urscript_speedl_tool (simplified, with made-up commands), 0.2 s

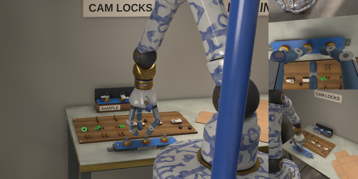R 44 564 1205, 0 100 0, -94 0 33, 33, tips 0 -24 147, 21 12 146, -22 13 146. Base. Camera 621, 1 33 94, 100 -3 0

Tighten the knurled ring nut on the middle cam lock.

speedl(in_tool([-0.020, -0.035, 0.002, -0.01, -0.01, -2.19]), a=5)
rq_move(195)
set_thumb([0.000, 0.000, 0.000])
set_index([0.000, 0.000, 0.000])
set_middle([0.000, 0.000, 0.000])
set_base([0.000, 0.000, 0.00])
